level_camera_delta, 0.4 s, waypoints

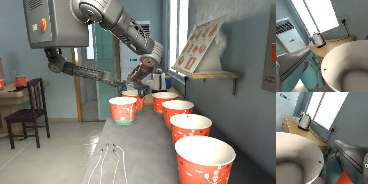R 37 332 1337, 10 94 32, 68 -30 67, 0, tips 16 37 105, 18 57 108, 7 45 63, -10 43 56. L -116 332 1450, 28 94 19, -42 30 -86, 0, tips 14 -37 105, 19 -57 108, 7 -45 63, -10 -43 56. Base. Camera 453, -1 21 98, 100 2 0

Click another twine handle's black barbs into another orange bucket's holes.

R507497494500500501513t501491502i499509500m500498508r500499505 L490496505499501500514t503509502i498491499m500500507r500501505
